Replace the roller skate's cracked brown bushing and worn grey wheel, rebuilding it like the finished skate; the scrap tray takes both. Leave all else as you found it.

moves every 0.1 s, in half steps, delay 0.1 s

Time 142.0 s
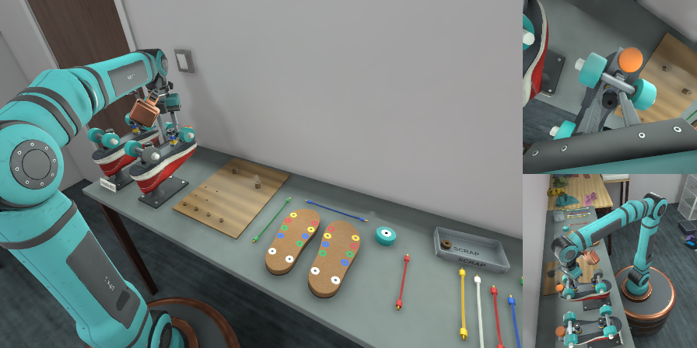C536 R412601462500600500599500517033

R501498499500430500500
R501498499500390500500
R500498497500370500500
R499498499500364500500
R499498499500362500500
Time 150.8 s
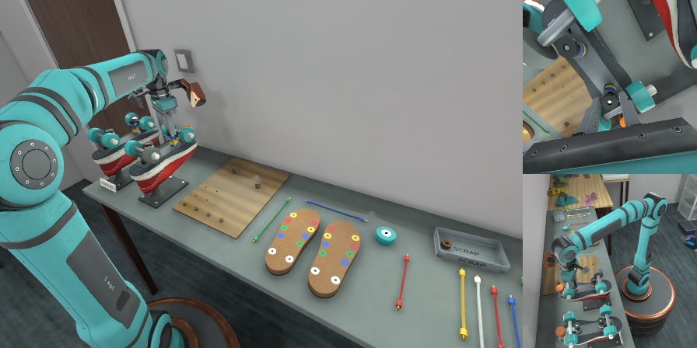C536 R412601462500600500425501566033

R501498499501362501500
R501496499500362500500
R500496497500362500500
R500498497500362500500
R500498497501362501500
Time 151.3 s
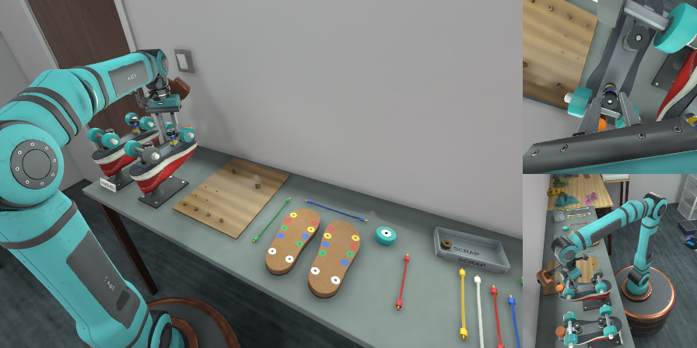C536 R412601462500600500403500474033

R500498497501360501500
R500498497500360500500
R500498497500362500500
R500498497500362500500
R501498499499362501500
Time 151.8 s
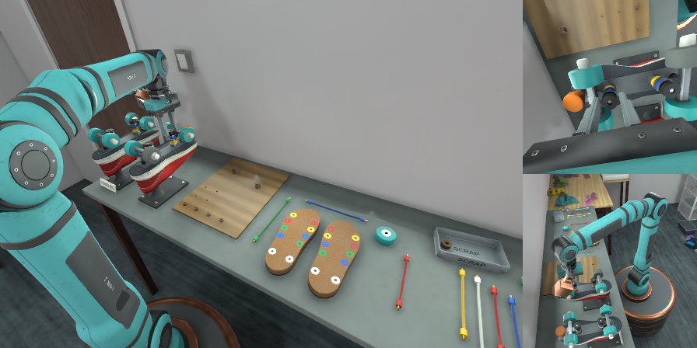C536 R412601462500600500468500405033

R501496499499362501500
R500498500500362500500
R499498499500362500500
R500498497500372500500
R500498497500410500500
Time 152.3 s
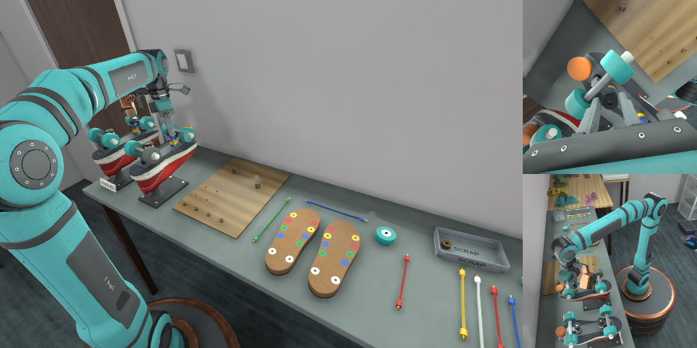C536 R412601462500600500561500421033

R501498499500452500500
hold
R500496497499496499467
hold
hold
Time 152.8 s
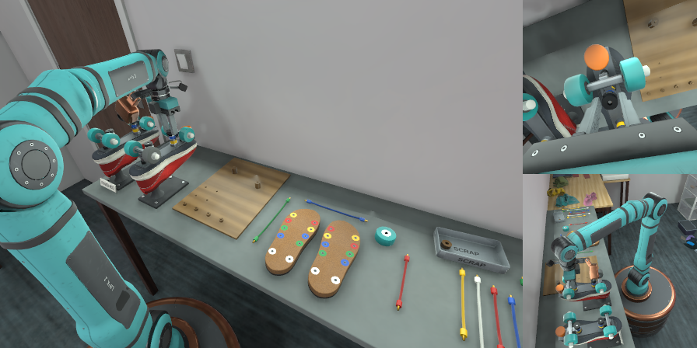C536 R412601462500600500582500443024

R500498497500502500500
R500498497500512500500
R500498497500548500500
R500498497500590500500
R500498497500622500500
R500498497500634500500
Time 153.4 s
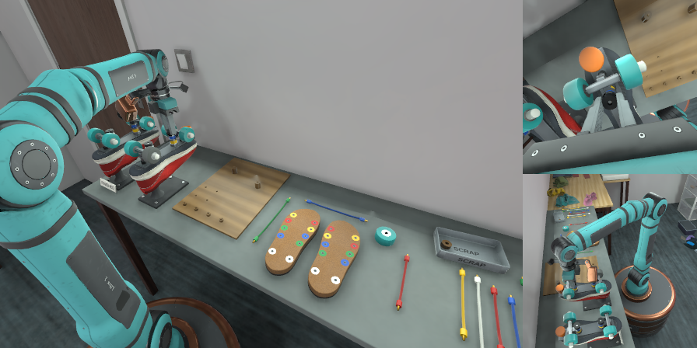C536 R412601462500600500562500421024

R500498497500638500500
R500498497500638500500
R499498499500638500500
R499498499500638500500
R499498499500638500500
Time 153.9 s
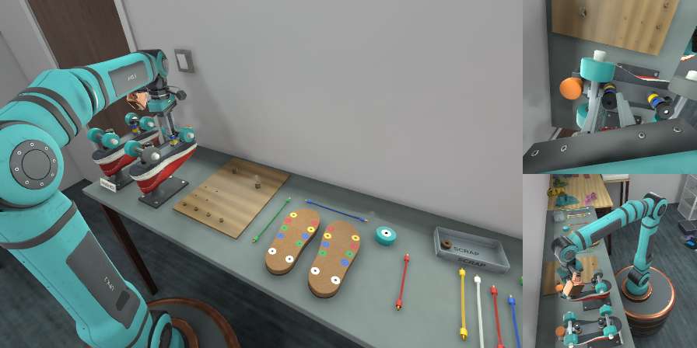C536 R412601462500600500469500405024

R499498499500638500500
R499498499500638500500
R499498499500638500500
R500498500500638500500
R500498500500638500500
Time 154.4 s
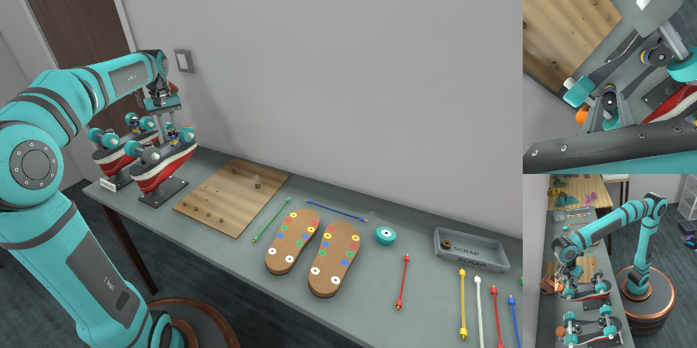C536 R412601462500600500404500472024

R500498500500638500500
R500498500500638500500
R500498500500640500500
R501498499500640500500
R501498499500638500500
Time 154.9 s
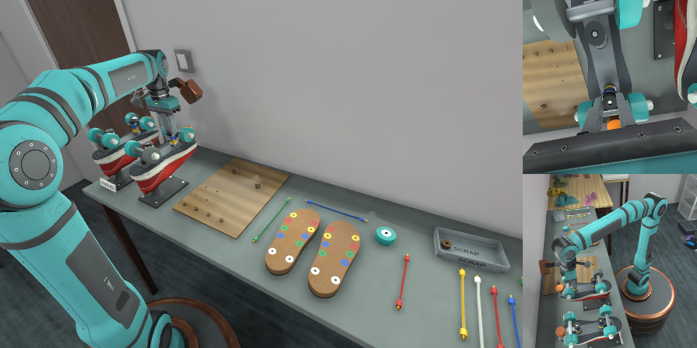C536 R412601462500600500424500565024

R501498499500638500500
R501498499500638500500
R501498499500638500500
R501498499500638500500
R501498499500638500500
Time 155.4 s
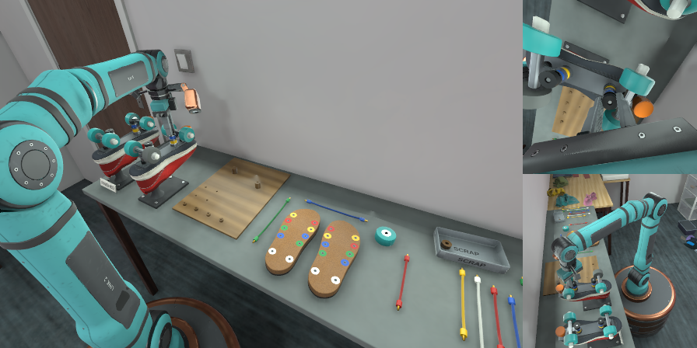C536 R412601462500600500511500599024

R501498499500638500500
R501498499500638500500
R500498497500638500500
R500498497500630500500
R500498497500592500500
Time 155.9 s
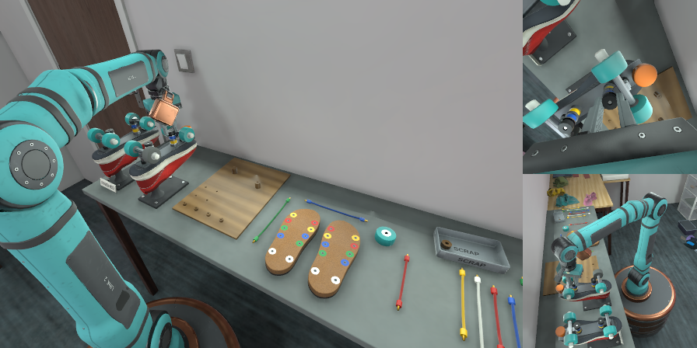C536 R412602462500600500589500546024

hold
hold
hold
hold
R500498497500500500510
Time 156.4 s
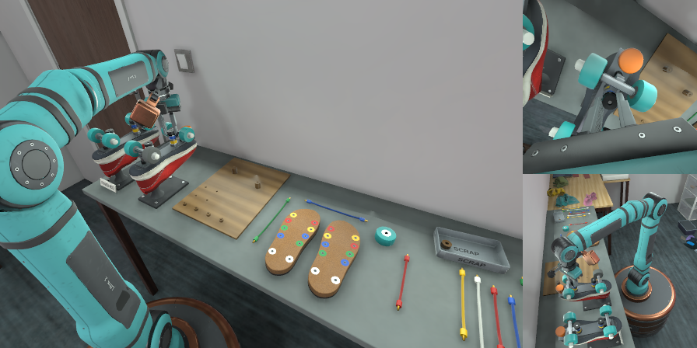C536 R412602462500600500598500517024

R500498497500500500509
hold
R501498499500472500500
R501498499500430500500
R501498499500392500500
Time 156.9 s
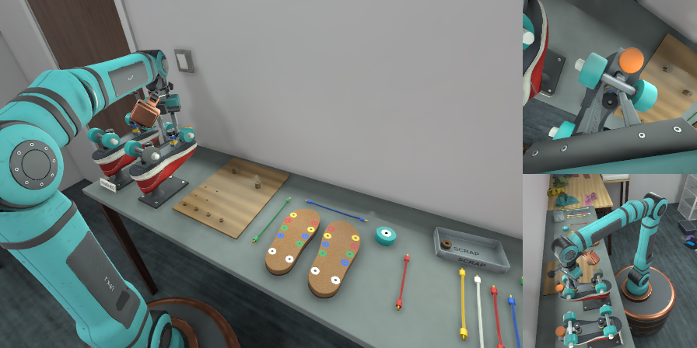C536 R412602462500600500597500524033

R500498497500370500500
R500498497500364500500
R500498497500362500500
R500496497501362499500
R500496497501362499500
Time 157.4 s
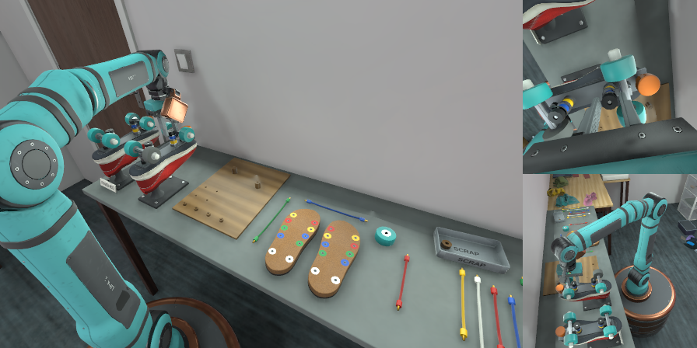C536 R412602462500600500541500591033

R500496497501362499500
R500498497500362500500
R499498499500362500500
R500498497500362500500
R500498497500362500500
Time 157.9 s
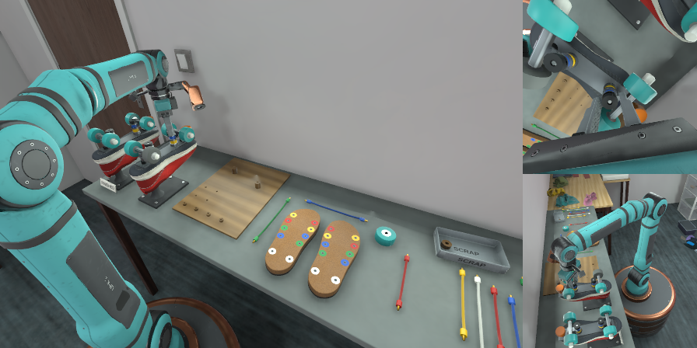C536 R412602462500600500447500585033

R500498497501362501500
R500498497501362501500
R501498499501362501500
R500496497500362500500
R501498499500362500500
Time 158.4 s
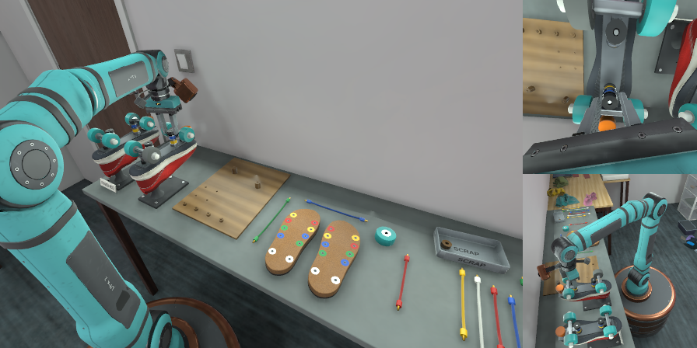C536 R412602462500600500400500503033

R500498497500362500500
R500498497501362501500
R500496497501360501500
R500496497501360501500
R501498499500362500500
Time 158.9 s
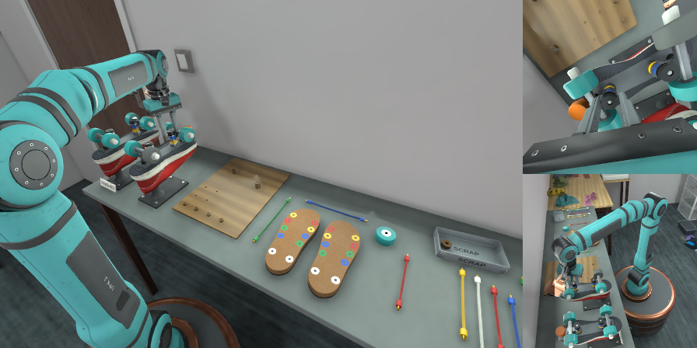C536 R412601462500600500442500419033

R501498499500362500500
R500498500500362500500
R499498499499362501500
R500498497500362500500
R500498497499362499500
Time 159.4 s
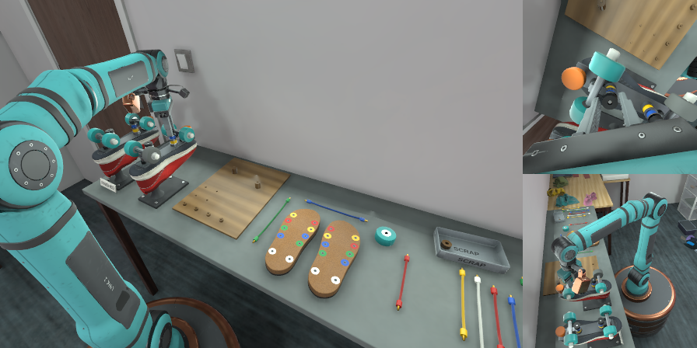C536 R412601462500600500535500406033

R500498497500388500500
R500498497499432499500
hold
R501498499500494500467
hold
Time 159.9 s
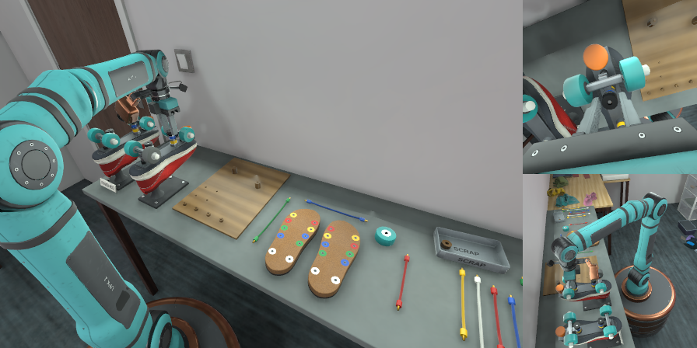C536 R412602462500600500582500442033

R500496497500500500500
hold
hold
R500496497500528500500
R500496497500570500500
R500496497500610500500
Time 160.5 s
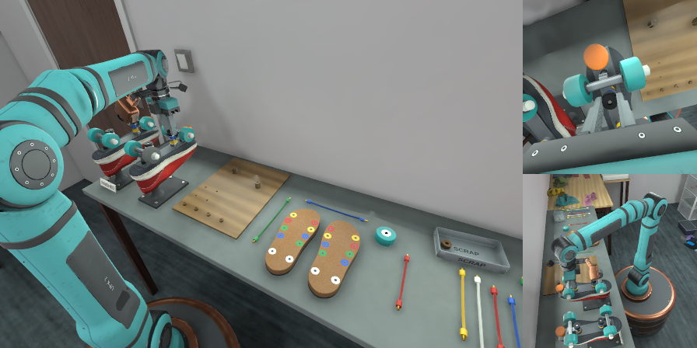C536 R412602462500600500578500437024

R500496497500630500500
R500496497500636500500
R500496497500638500500
R500496497500638500500
R500496497500638500500
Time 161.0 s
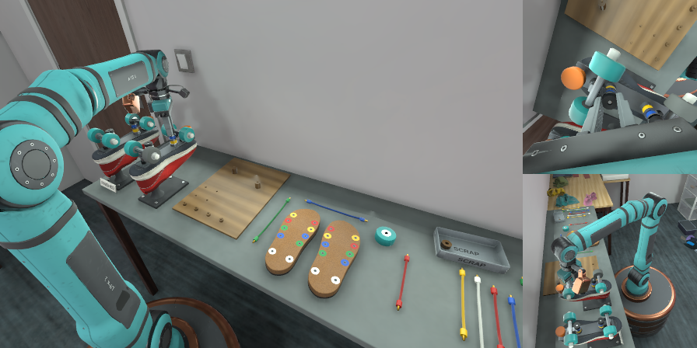C536 R412602462500600500498500400024

R500496497500638500500
R500496497500638500500
R500496497500638500500
R500496497500638500500
R500496497500624500500
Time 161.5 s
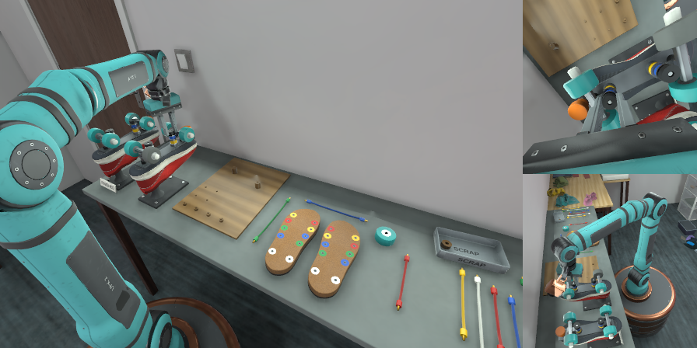C536 R412602462500600500416500446024

R500496497500600500500
R500496497500578500500
R500496497500566500500
R500496497500562500500
R500496497500562500500
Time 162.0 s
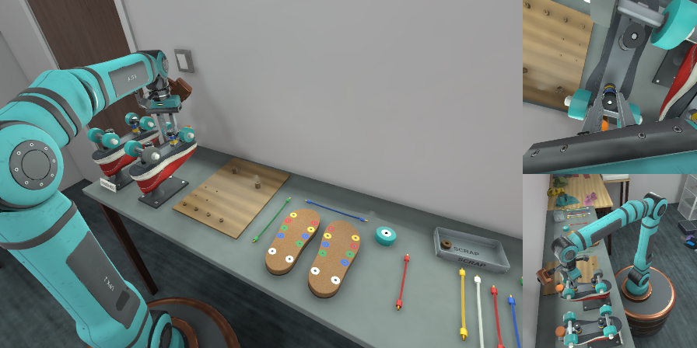C536 R412602462500600500400500509024

R500496497500562500500
R500496497500562500500
R501496499500554500500
R500498497500488500500
hold
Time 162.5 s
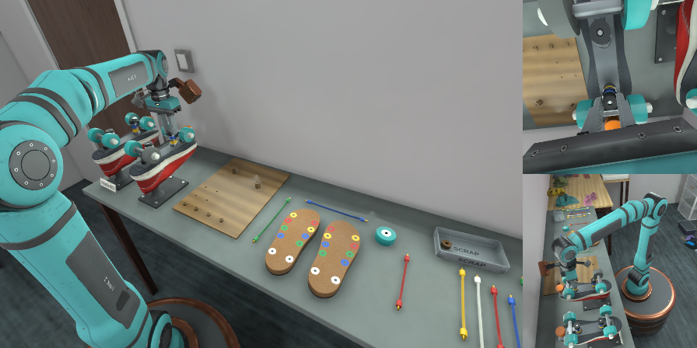C536 R412602462500600500412500547024

hold
hold
hold
R500498497500510500500
R500498497500520500500
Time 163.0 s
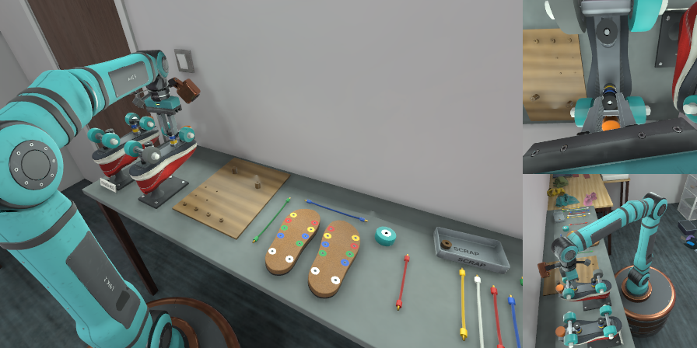C536 R412602462500600500406500534024

R500498497500522500500
R500498497500516500500
hold
hold
hold
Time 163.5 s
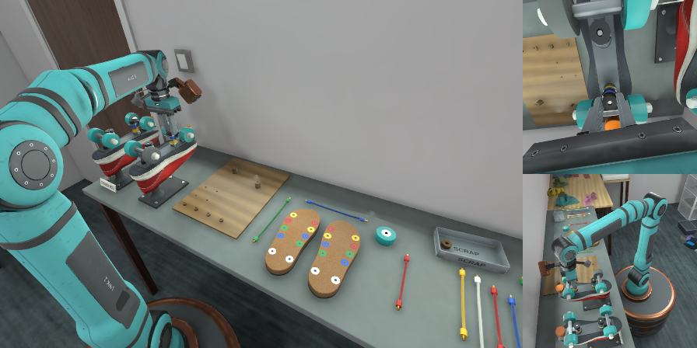C536 R412602462500600500409500542024

R500498497500502500510
hold
hold
hold
R501496499
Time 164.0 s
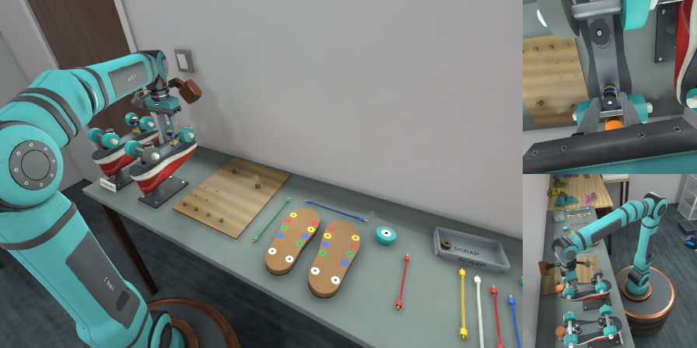C536 R412602461500600500410500543034

R501488499
R501476499
R500460497
R500446497
R502432496506496497500
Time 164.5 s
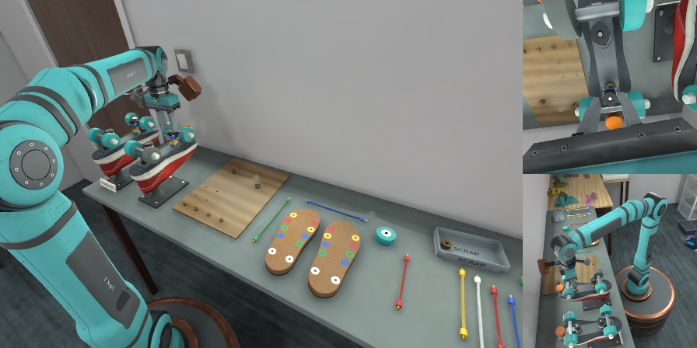C536 R412597462500600500410500543034

R507424493510490496500
R512424486520482492500
R518432481526474490496
R522444474530470488500
R527454467533466489500
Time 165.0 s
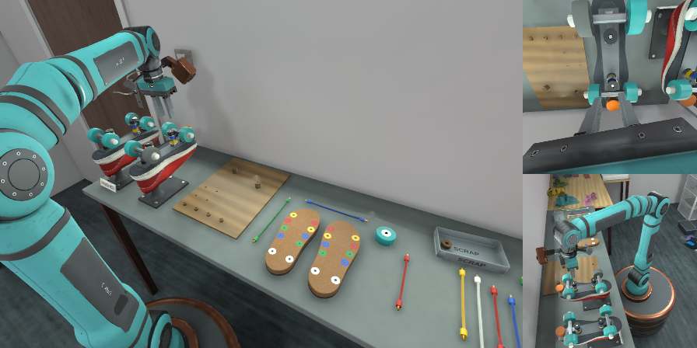C536 R414583459504599513405500531030

R530466464536466491500
R531474460537466493500
R531482457536466494500
R530488456537466496500
R529492454535466497500
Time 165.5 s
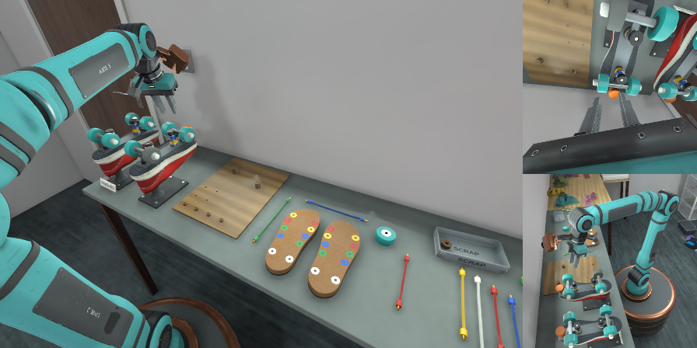C536 R420578452503592538400500507030

R527498453537466499500
R526502454537468501500
R524506453537468501500
R523508454537468504500
R522510453535466506500
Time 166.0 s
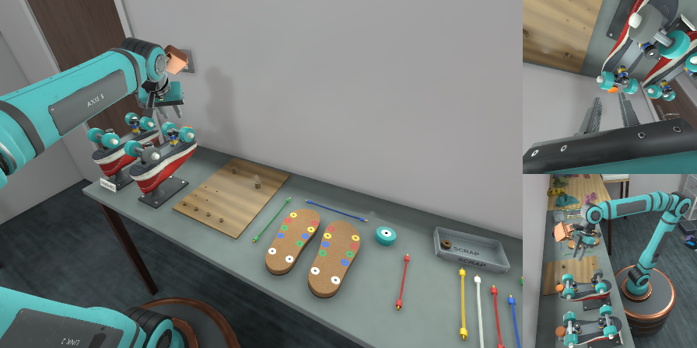C536 R426579443490580560401500484030

R519514453535466508500
R517516454534466510500
R514520454535466511500
R514522454533466513500
R512524454532466514500
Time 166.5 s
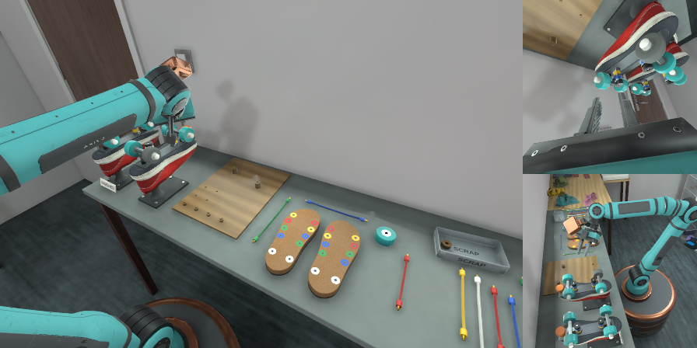C536 R429583433469562572408500461030

R510526455532466517500
R507528455530466518500
R505530455532466520500
R500532456529466519500
R494536459528464521500
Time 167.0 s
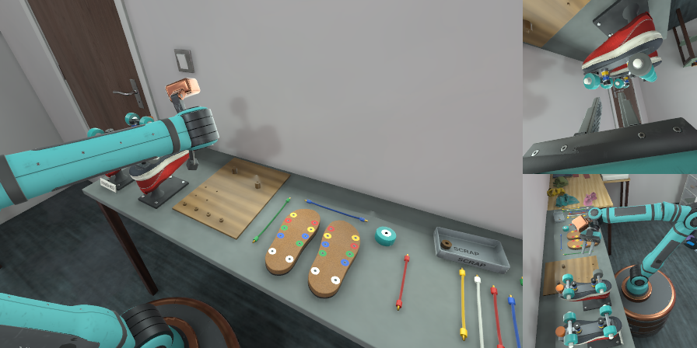C536 R431588424446540574420501441030

R489540464525464524500
R483544467524464526500
R474544475523464528500
R465542483523464528500
R456538494519466526500
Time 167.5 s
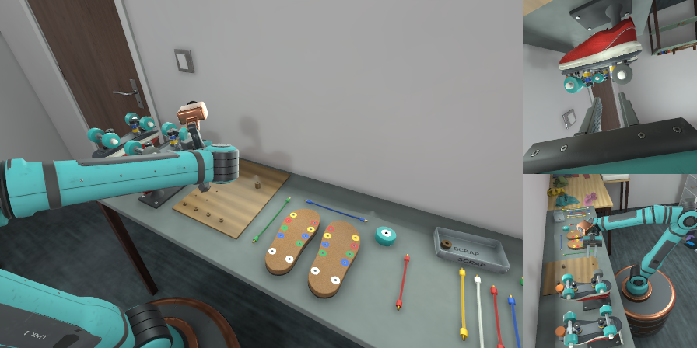C536 R427597418424515564436502423030

R449536504516468523500
R446532512512476519500
R444526519507484513500
R454516518504492507500
R464506514
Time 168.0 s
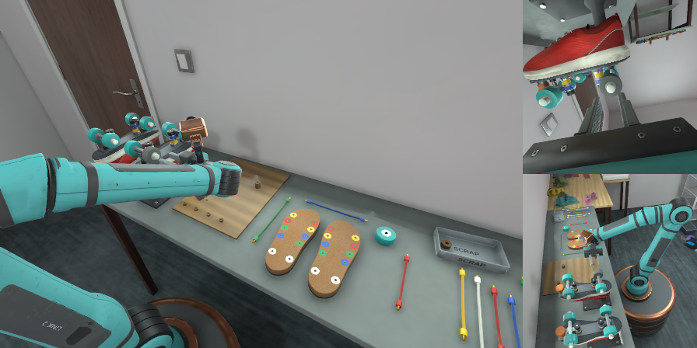C536 R417603421414500552448501414030

R480502508
hold
hold
R499498499
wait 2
R488498505
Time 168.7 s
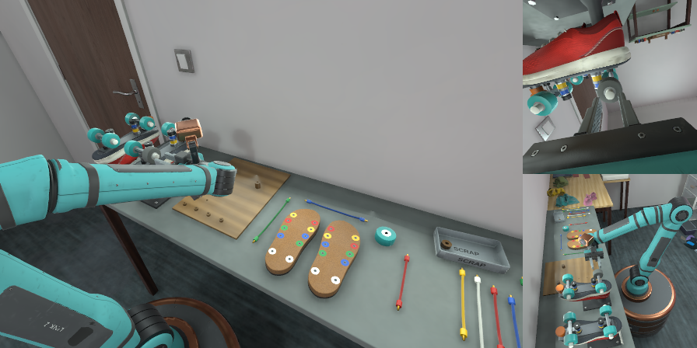C536 R415604422414500551449501414030

R477498510
R465498519
R463498518
R473498515
R484498506
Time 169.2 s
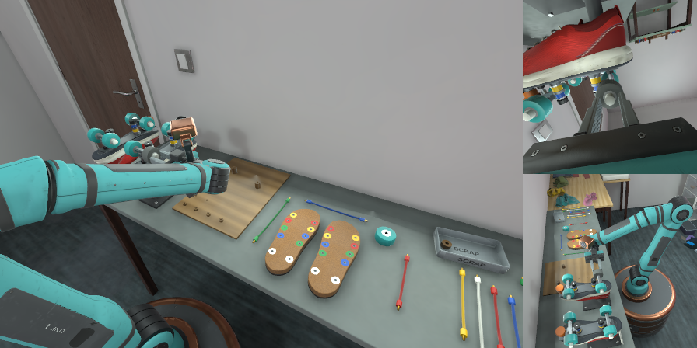C536 R409604425414500551449501414030

hold
R499498499500500500470
hold
hold
hold
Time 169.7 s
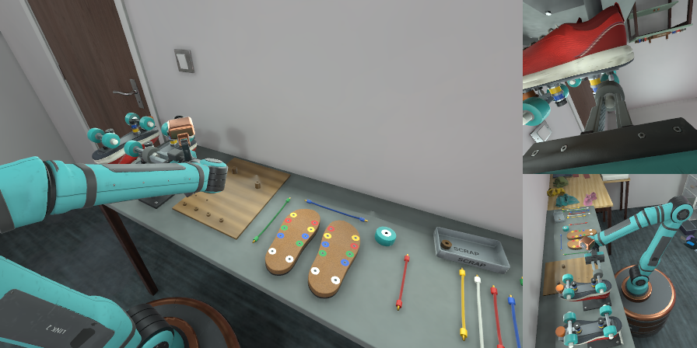C536 R408604426414500551449501414017

R500498497
R506498495
R513498491
R519498485
R525498483
R523498484
R522498485
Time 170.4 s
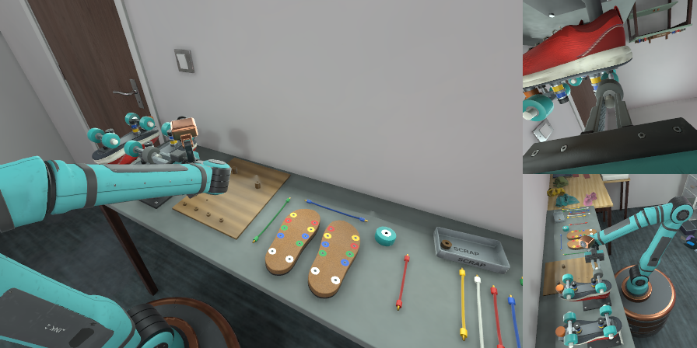C536 R412604424414500551449501414017

R516498488
hold
hold
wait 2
R510498493497500497500
R520500487495500491500
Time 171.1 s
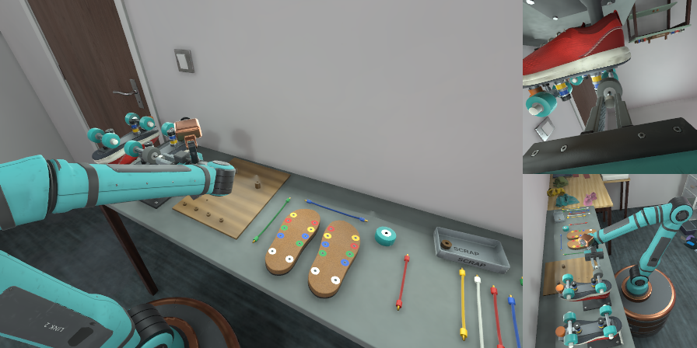C536 R414604422414500551449501414017

R530506480488500481500
R533510477484500471500
R536514477479500462500
R536516477476500459500
R538518476475500458500
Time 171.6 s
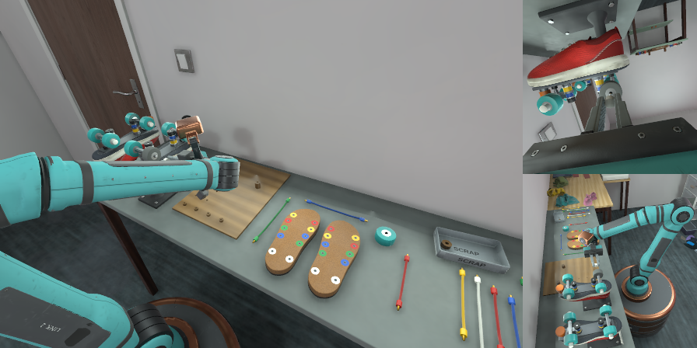C536 R420606419416519550449501414017

R538520476475500458500
R538520476476500457500
R539522477476500457500
R539524477476500457500
R539526477475500458500
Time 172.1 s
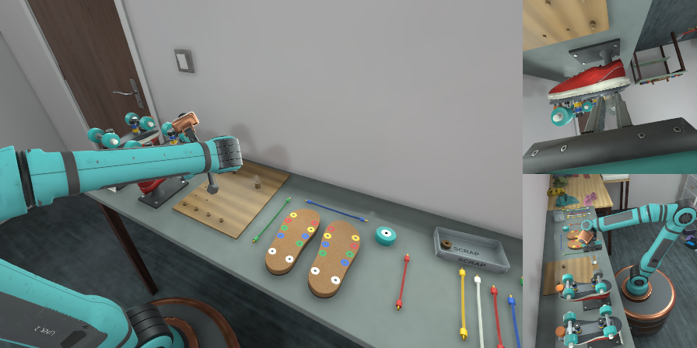C536 R428610414426551544449501414017

R539528477475500458500
R536530477475500458500
R536530477475500458500
R535532479475500458500
R533534480475500458500
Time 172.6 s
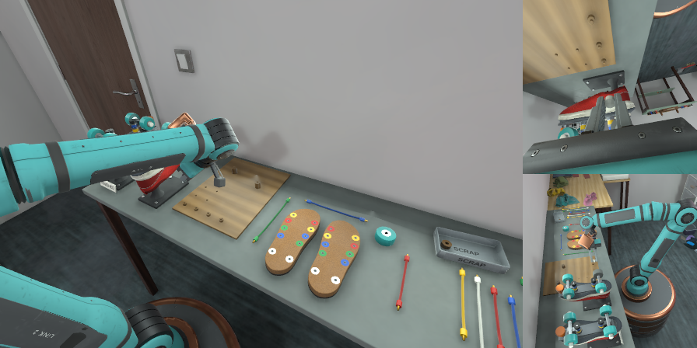C536 R436617410445577532450500414017

R533534483476500457500
R532536484476500457500
R530536483476500457500
R529538484476500457500
R525538485476500457500
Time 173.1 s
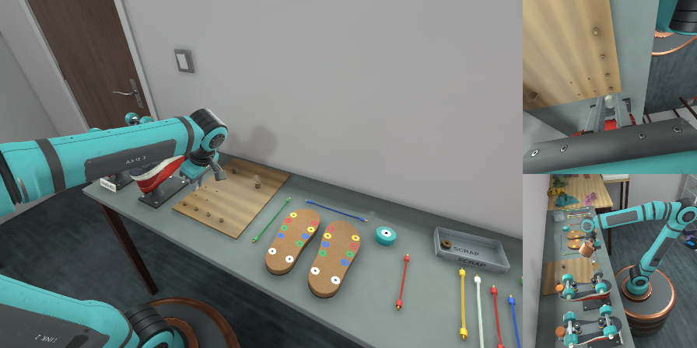C536 R442624407471594517450500414017

R522536488477500461500
R519536491480500464500
R514540492484500471500
R510544493488500478500
R504538496
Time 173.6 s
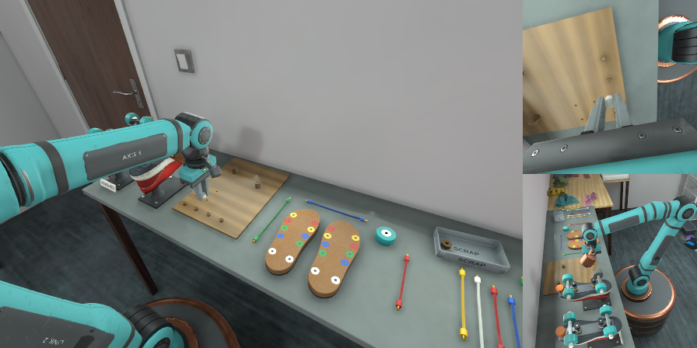C536 R447633405496600502450500414017

R502530496
R499518499
R499508499
hold
hold
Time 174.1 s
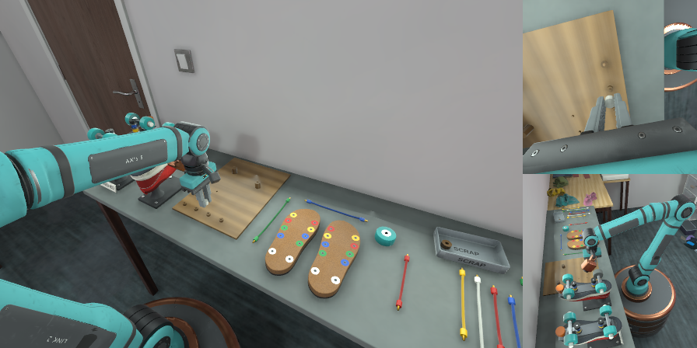C536 R447638405500600500449500414017

hold
R500510497
R500524497
R500538497
R500544497
R500538497
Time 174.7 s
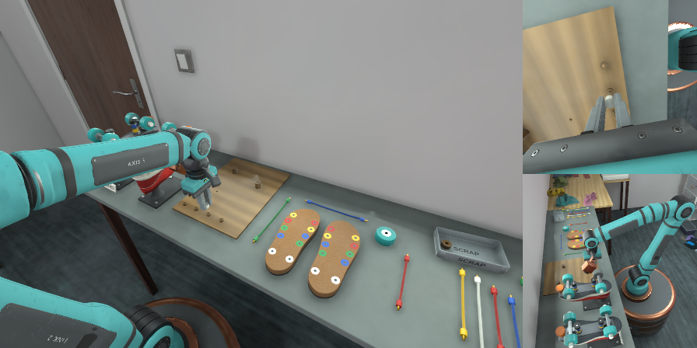C536 R447643405500600500449500414017

R500530497
R499520499
R499516499
hold
hold
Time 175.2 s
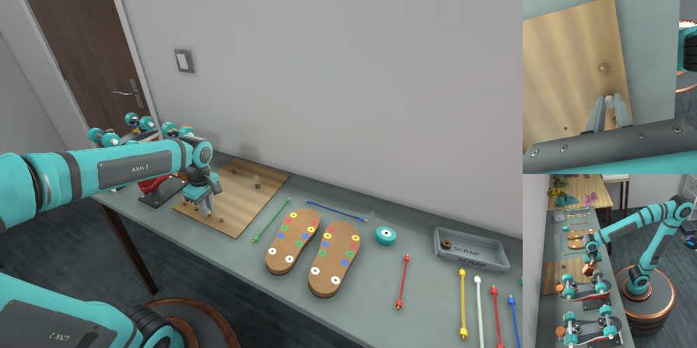C536 R447648404500600500449500414017

hold
hold
R500498497500500500513
hold
hold
hold
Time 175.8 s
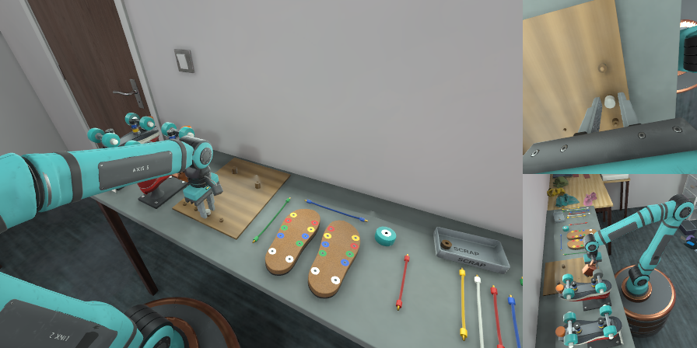C536 R447648404500600500449500414030

R500494500
R500486500
R500472500
R499456499
R496444498503500503500
R493438501507498510500
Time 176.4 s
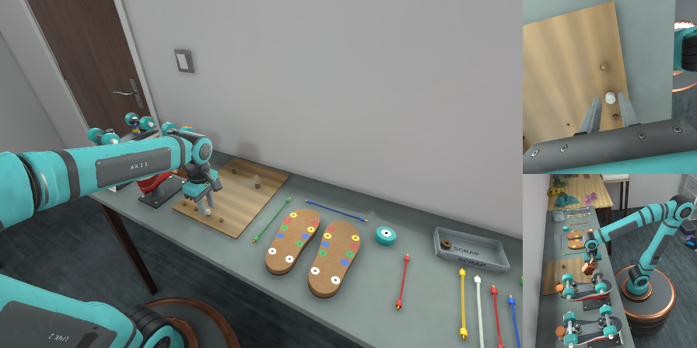C536 R447643405500600500449500414030

R490440504512500522500
R484442506519500532500
R480446508523500539536
R474448510525500542500
R471450513527500543500
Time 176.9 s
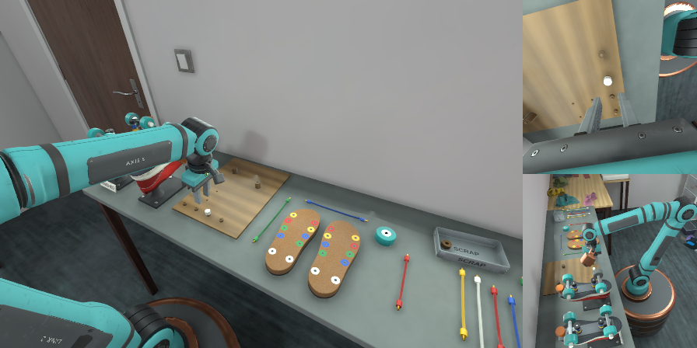C536 R444631406479597512450500414051

R470450514527500543500
R468450516527500543500
R465452516527500543500
R463454518525500545500
R460456518525500545500
